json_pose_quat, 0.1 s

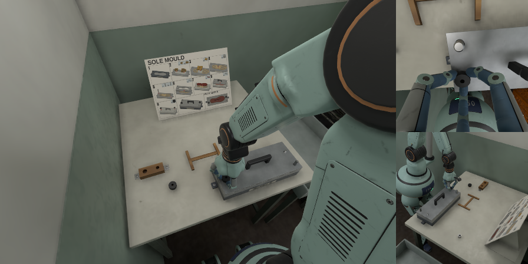R 285 -2 931, 1 0 -100, -56 -83 0, 23, tips 0 -19 145, 20 6 146, -15 13 145. Base. Head -19 50. Camera 46 185 1526, 61 -21 -76, -32 -95 0
{"arm": {"position": [0.285, -0.002, 0.931], "rotation": [0.001, 0.956, -0.293, 0.004], "gripper": 0.023, "thumb": [0.000, -0.019, 0.145], "index": [0.020, 0.006, 0.146], "middle": [-0.015, 0.013, 0.145]}, "base": [0.000, 0.000, 0.000], "head": [-0.325, 0.869]}

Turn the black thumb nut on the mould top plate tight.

{"arm": {"position": [0.284, -0.002, 0.932], "rotation": [0.001, 0.955, -0.298, 0.004], "gripper": 0.027, "thumb": [0.000, -0.022, 0.145], "index": [0.022, 0.008, 0.146], "middle": [-0.018, 0.014, 0.145]}}
